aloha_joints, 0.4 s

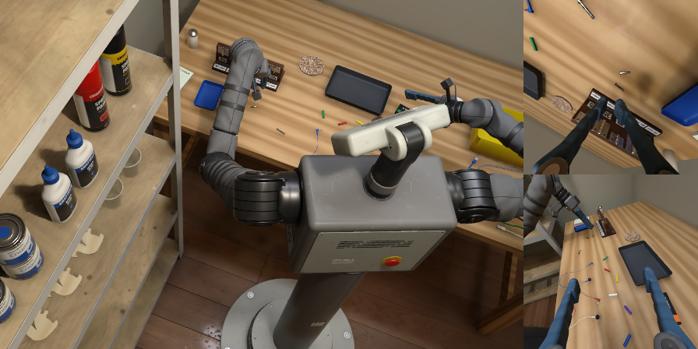R joints 9 81 -24 125 -86 37 -43, 474 -249 168, 47 69 -55, 82 -57 -2, 124. L joints 36 13 -16 92 73 -122 61, 642 169 70, 34 -25 -91, 9 97 -23, 15. Camera -526 396 1495, 50 -13 -86, -7 -99 11
[0.623, 0.223, -0.273, 1.601, 1.271, -2.136, 1.064, 0.12, 0.159, 1.412, -0.411, 2.177, -1.506, 0.641, -0.752, 1.00]

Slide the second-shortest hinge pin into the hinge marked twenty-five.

[0.753, 0.106, -0.261, 1.318, 1.313, -2.421, 1.783, 0.12, 0.158, 1.412, -0.410, 2.176, -1.502, 0.640, -0.756, 1.00]
